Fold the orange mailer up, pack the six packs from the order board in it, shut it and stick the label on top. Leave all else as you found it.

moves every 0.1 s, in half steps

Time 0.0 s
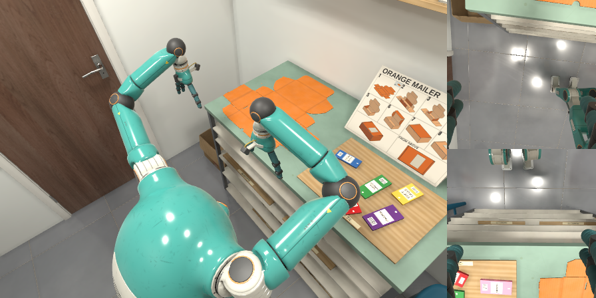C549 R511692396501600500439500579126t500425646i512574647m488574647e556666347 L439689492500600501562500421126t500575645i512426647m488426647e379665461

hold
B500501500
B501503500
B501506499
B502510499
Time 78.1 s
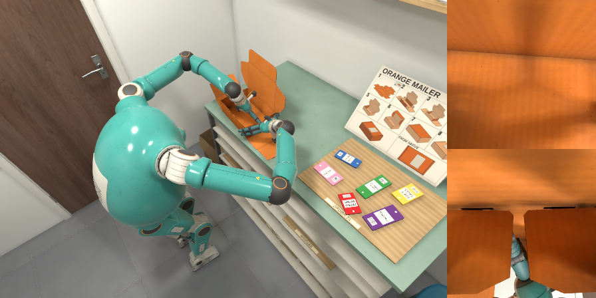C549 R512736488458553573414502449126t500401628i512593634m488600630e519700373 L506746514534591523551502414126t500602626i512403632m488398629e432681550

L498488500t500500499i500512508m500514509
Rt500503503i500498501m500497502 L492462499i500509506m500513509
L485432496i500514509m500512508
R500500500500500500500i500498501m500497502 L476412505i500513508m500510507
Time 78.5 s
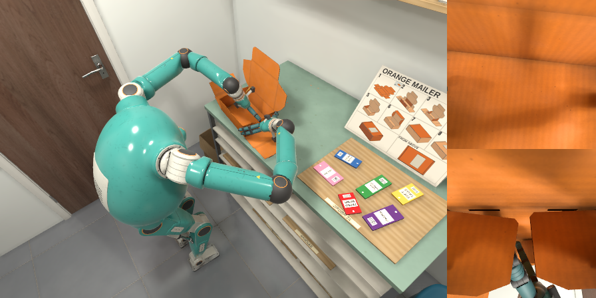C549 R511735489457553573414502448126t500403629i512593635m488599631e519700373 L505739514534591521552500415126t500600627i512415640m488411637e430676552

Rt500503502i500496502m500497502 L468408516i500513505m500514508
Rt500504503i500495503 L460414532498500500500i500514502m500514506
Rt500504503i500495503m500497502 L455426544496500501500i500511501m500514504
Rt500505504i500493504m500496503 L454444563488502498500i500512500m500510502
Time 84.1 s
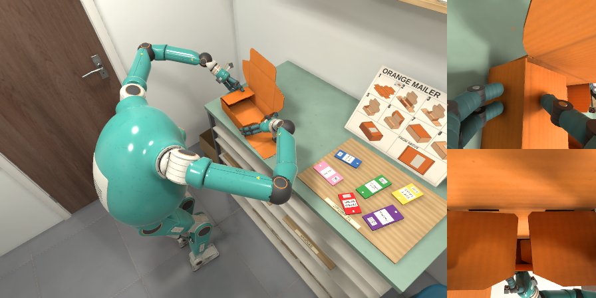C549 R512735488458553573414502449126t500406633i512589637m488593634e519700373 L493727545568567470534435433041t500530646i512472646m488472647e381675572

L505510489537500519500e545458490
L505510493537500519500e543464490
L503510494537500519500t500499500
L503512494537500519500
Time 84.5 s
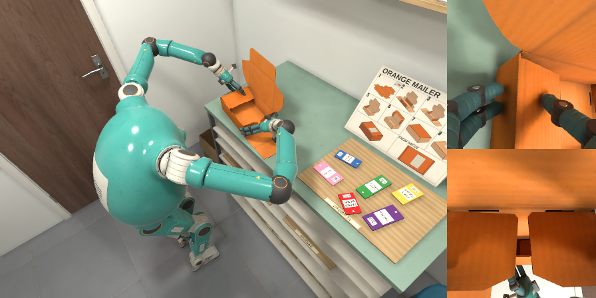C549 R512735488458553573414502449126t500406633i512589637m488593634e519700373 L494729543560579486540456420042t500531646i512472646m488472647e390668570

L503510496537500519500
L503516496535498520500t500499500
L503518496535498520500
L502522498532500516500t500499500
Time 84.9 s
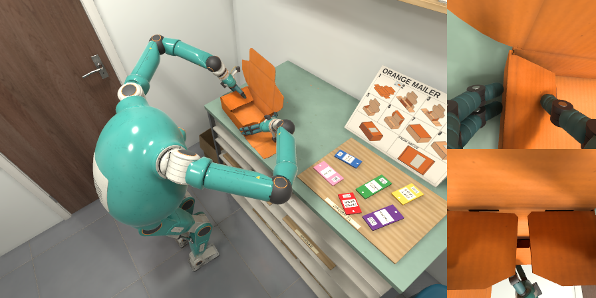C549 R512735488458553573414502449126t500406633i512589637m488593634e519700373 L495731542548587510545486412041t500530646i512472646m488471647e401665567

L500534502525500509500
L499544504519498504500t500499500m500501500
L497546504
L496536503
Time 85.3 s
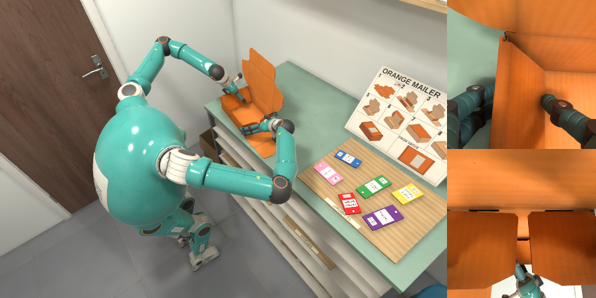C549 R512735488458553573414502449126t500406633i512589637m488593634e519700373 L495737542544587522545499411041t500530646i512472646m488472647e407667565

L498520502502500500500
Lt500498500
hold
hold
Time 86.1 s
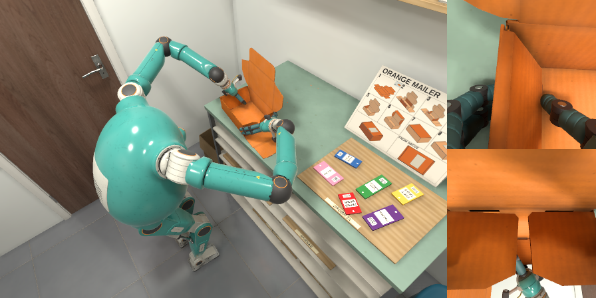C549 R512735488457553573414502449126t500406633i512588638m488593634e519700373 L494740543545587523545500411038t500530646i512475647m488475646e407667565

L497506508t500499500
Ri500500499 L497506508t500492499i500505499m500503500
Ri500500499 Lt500479494i500516496m500511497
Lt500468487i500524492m500518493
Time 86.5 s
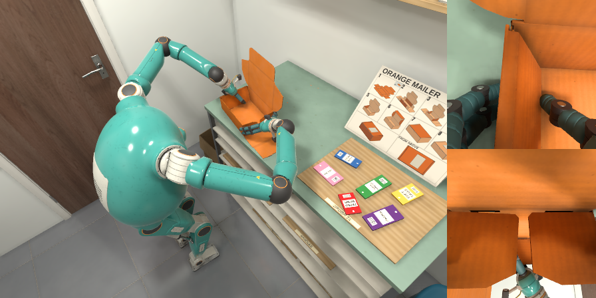C549 R512735488457553573414502448126t500407633i512587637m488593634e519700373 L494740544545587523545500411029t500525645i512479646m488479645e406667565

Ri500501500 L498504502t500471487i500522492m500521492
Lt500473488i500524490m500524491
Li500523490
Ri500499501 Lt500481491i500521491m500521492
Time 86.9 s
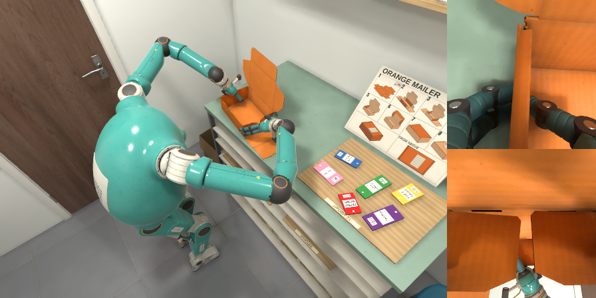C549 R512735488457553573414502448126t500407633i512589637m488594634e519700373 L493741545544587523546501411004t500509640i512489643m488488643e406668566

Lt500485493i500520492m500519492
Lt500484493m500520492
L503504494t500483492i500520491
L503506494t500482491i500521490m500520491
L503510494
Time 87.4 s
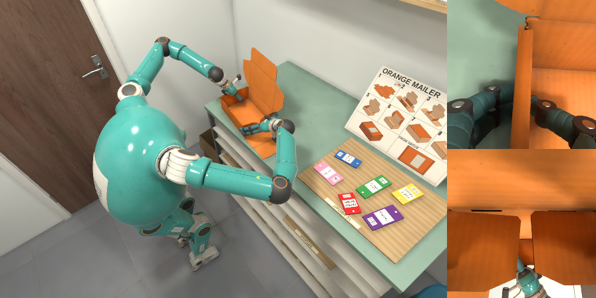C549 R512735488457553573414502448126t500407633i512589637m488594634e519700373 L493741545544586524546501411003t500510641i512490644m488489644e406668566

L503512496
hold
hold
L503510494
L503506494
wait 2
Rt500501500m500499501
Rt500501500i500500501m500500501
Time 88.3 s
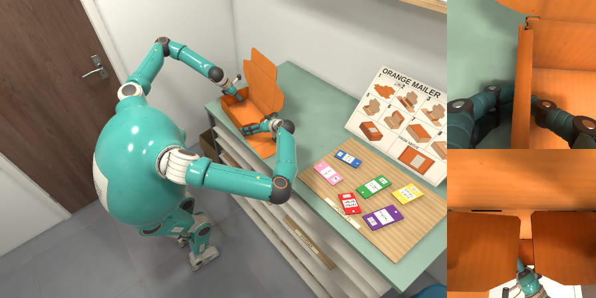C549 R512735488457553573414502448126t500407633i512589637m488595633e519700373 L493741545544587524546501411003t500510641i512490644m488490644e406668566

Rt500498499i500502499m500502499 Lt500483491i500522489
Rt500496497i500503497m500503498 L501506496
Rt500495496i500504497m500503498
Rt500492493i500512492m500506496 L501506496
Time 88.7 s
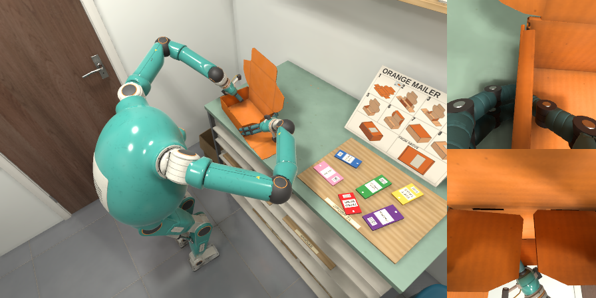C549 R512735488457553573414503448126t500403630i512594634m488598631e519700373 L493741545544586523546501411003t500510642i512490644m488490644e406668566

Rt500494494m500506495
Rt500496496i500507495m500504497
Rt500499499m500502499
hold
R505500491498502500500
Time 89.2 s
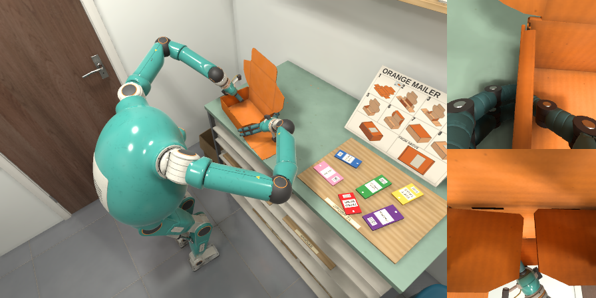C549 R512735488458553573414502449126t500398625i512603628m488603628e519700373 L493741544545586523546500411003t500511642i512491644m488490644e406668566

R515498476494506499500
R523494459490508497500m500499500
R526492450487510496500
R527486444490504485500
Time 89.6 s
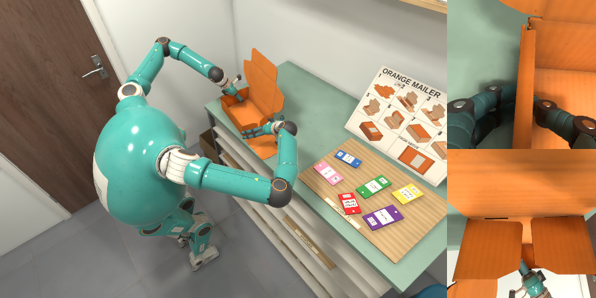C549 R516734479464560572411501454126t500398625i512603628m488601629e518695367 L493741544545586523545500411003t500511642i512491644m488490644e406668566

R526476440496494472500
R524466436501484462500 Lt500482492i500522488
R522462437504478455500
R517464443506478457500
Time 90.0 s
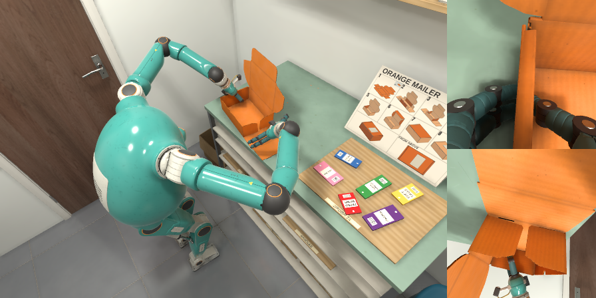C549 R521728467473567569419523446126t500398625i512603628m488600630e514685356 L493741544545586523545500411003t500511642i512491644m488490644e406668566

R512472456505480465500
R508482473503486479500
R506492487501494492500
hold
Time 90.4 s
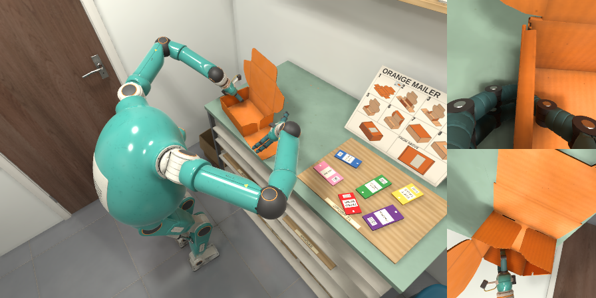C549 R523723461478570568431538439126t500398625i512603628m488600630e511680351 L493741544545586523545500411003t500511643i512491644m488490644e406668566

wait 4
R500498500
hold
hold
R500500500
hold
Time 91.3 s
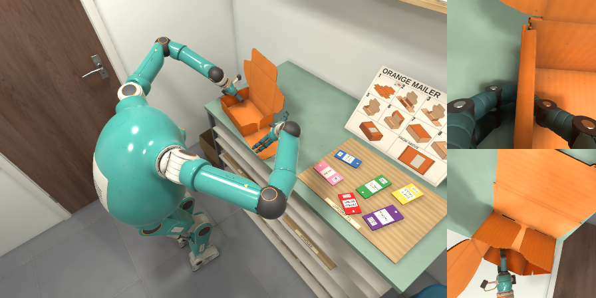C549 R523723460478570568431538439126t500398625i512603628m488600630e511680351 L493741544545586523545500411003t500511643i512491644m488490644e406668566

R504500497502500498500t500504504i500495503m500495503
R521498489504492487500t500512511i500486509m500487509 L501506496496498499500
R540494479507484477500t500512510m500487508 L503506494492496497500
R558490468508478469500t500514510i500488508m500489507 L503506490489496495500
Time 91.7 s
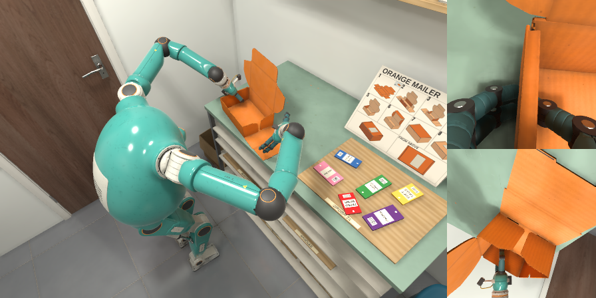C549 R528722457481570569441548435126t500408635i512590636m488589637e510679349 L494741544546586521547496412003t500511643i512492644m488490644e405668566

R568488463511474462500t500515510i500490507m500490506e490488487 L505506489487494494500t500480490i500523487m500521491
R571488460513472458500t500512508i500487508m500488508 L505506489487494494500
R571488460513472458500t500511506i500487507m500489507 L503506490487494494500
R570492462511472460500t500510503i500487505m500488505 L503506490487494492500
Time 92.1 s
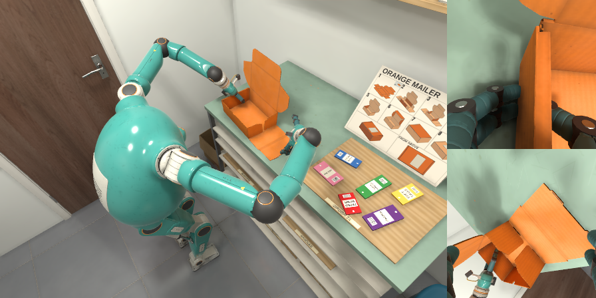C549 R544719449487568572472567431126t500423644i512577645m488577645e508678347 L494741541549586515550487414003t500513644i512493644m488492644e404669567

R564496467511472460500t500509502i500489503m500487502 L503508490485494492500
R546508480509474464500t500505501i500489501m500489501 L501508496485496492500t500477488m500519491
R529522492508478469500i500487500m500489500 L500506498485498492500
R516532500508480471500t500503500i500488500m500489500 L500506500485500492500
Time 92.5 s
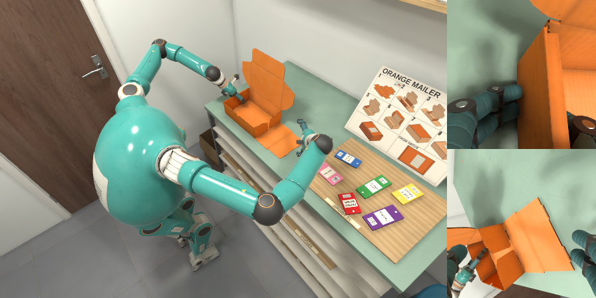C549 R552721445490567574500574433117t500430646i512563647m488564647e508682347 L495741541554584509551476417004t500513644i512493643m488492643e400671568

R510536503508482471500t500509500i500488500m500489500 L498506500485500492500
R510536503508482471500t500510500i500488500m500489500 L498506502485500490500i500520488m500517492
R511536505508482473500t500510500i500488500m500489500 L499506504485500490500
R509534505507484475500t500509500i500488500m500489500 L499506504487500492500
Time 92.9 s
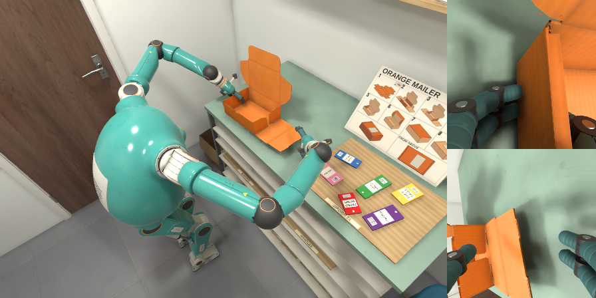C549 R555730446493563577528575440089t500442646i512547647m488548647e508687346 L494741541560580500548464420003t500514644i512494643m488493643e395673570

R508530503507486479500t500508500i500488500m500489500 L499504504489498493500
R504518501504490487500t500509500i500488500m500488500 L498504502493500495500
Rt500509500i500488500m500488500 Lt500475487i500520489m500517493
Rt500510500i500490500m500488500 L500504500498500498500
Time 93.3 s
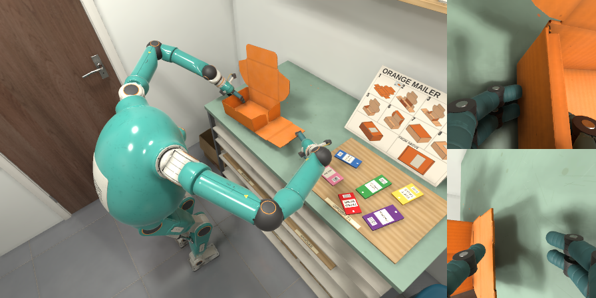C549 R555733446493562578537574444065t500452646i512533647m488535647e508690346 L494741541562579497547460422003t500514644i512494643m488493643e392674570

R500502500t500510500i500495500m500495500
Rt500510500i500496500m500495500
Rt500511500
Ri500499500m500499500
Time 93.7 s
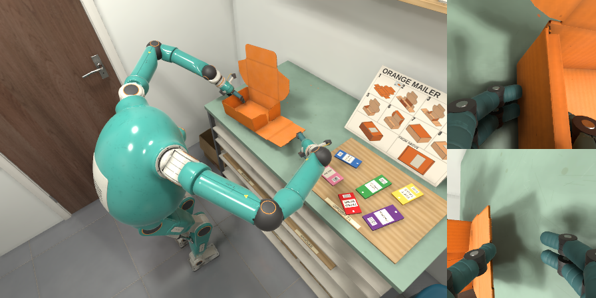C549 R555733446493562578537574444047t500465646i512529647m488529647e508690347 L494741541562578497547459422004t500514645i512494643m488493644e392674570

Rt500509498i500492498m500492498
Rt500504500i500499500m500499500
R504504503494500497500t500508498i500495499m500494499
R509512507484498488500t500501501i500503501m500503501 Lt500475485i500519489
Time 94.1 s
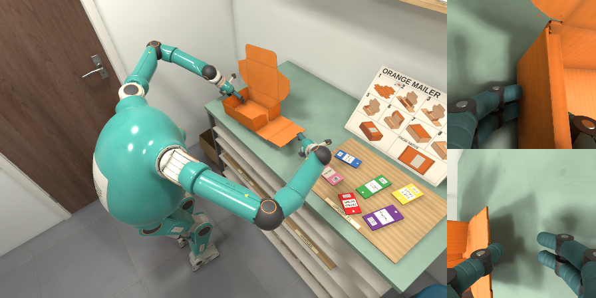C549 R556733446494565576539572442035t500472645i512525646m488525646e509690347 L494741541562578497547459422004t500514645i512494643m488493644e392674570

R513518510476494483500
R516522512471494480500t500498501
R508516517478496485500t500499500
R494508527496498497500
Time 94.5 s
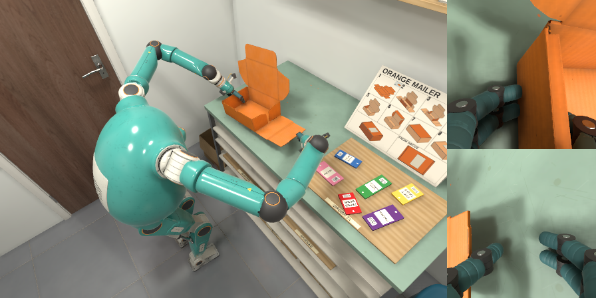C549 R558737449500576565548557433040t500471646i512527647m488528647e512689353 L494741541562578497547459422004t500514644i512494643m488493644e392674570

R482500531509500507500 L500506500504498503500
R481496527513500510500 L502506498511498509500
R479496527513498510500 L505506493520498513500e541484488
R485494522513500510500t500496501 L505506493527496519500
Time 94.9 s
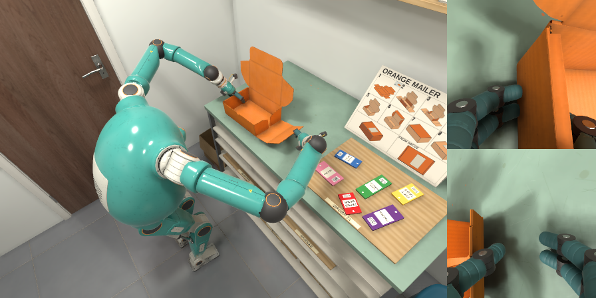C549 R554736455495570571544566439038t500473645i512527647m488528647e513692354 L494741541556583507552472419003t500514644i512494643m488493643e397672569

R488494518513500510500 L505506493529496520500
R490492515511500509500t500496501 L503506494531496520500
R490492515511500509500t500497500 L503506496531496522500
R490490513511500509500 L504508497531494522500
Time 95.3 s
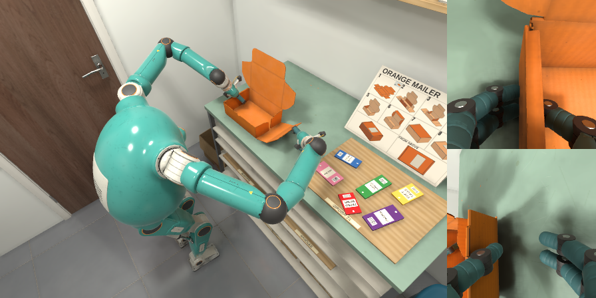C549 R552734458490563577539574445041t500470646i512527647m488528647e512695354 L495741540542587527556499417003t500512643i512492644m488493644e409668564

R490492513511500509500e500506500 L504508497533494522500
R492492513513500508500 L504510497533496522500
R492492515513500508500 L504510497531496522500t500478488i500523487
R490492517513500508500 L504510497529496522500
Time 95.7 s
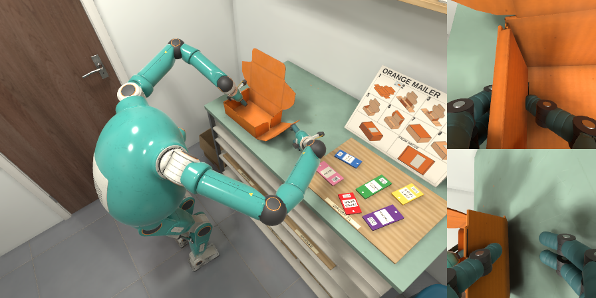C549 R550732460487555582535580452041t500470646i512527647m488528647e512697354 L495741539529584546558522421003t500511642i512490645m488492645e423667556

R481494527513504506500 L502510500524496517500t500480490i500526486
R471494540515508506500t500501500
R462490549515508504500 Lt500481491i500528484m500519490
R462482551509504505500
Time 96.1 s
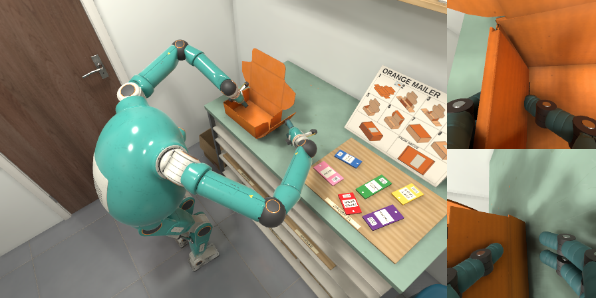C549 R544731468488546588530586459040t500471645i512527647m488528647e512701354 L495741539524581554557533425003t500510641i512488645m488492645e428667552

R464478551504500503500
R466480549504500501500
R466488547502500502500
R470494544
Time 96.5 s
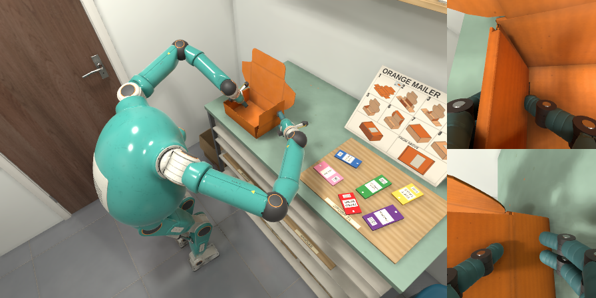C549 R537726478488543590528588462039t500471645i512527647m488528647e514700358 L495741539524581554557533425003t500510642i512488645m488492645e428667552

R473498540496500499500
R476500533491500493500t500499500 Lt500482492i500529483
R479502527484500488500
R481506525480502483500t500497501
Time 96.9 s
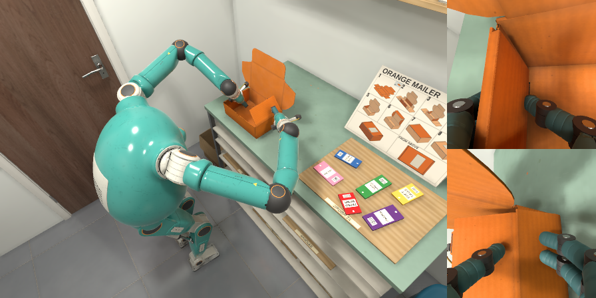C549 R532726486491550586533583455038t500473645i512527647m488528647e517696363 L495741539523581554557533425003t500510642i512489645m488492645e428667552

R483506522475504477500
R484506518473504475500
R488508514470504474500t500497501
R491508511469502476500
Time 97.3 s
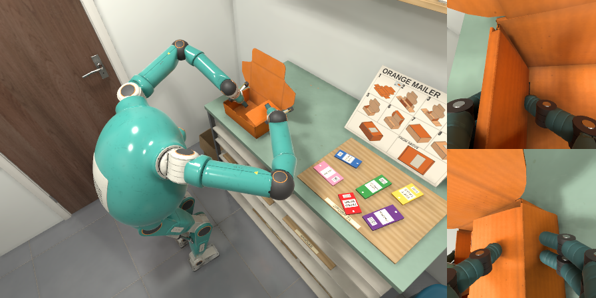C549 R529727489502564577543569442041t500469646i512527647m488528647e520688370 L495741539524581554557533425003t500510642i512489645m488492645e428667552

R495508511467502476500e513472553
R495508511467502476500t500501500
R495508511467500476500
R495512509467500478500 Lt500483493i500529482
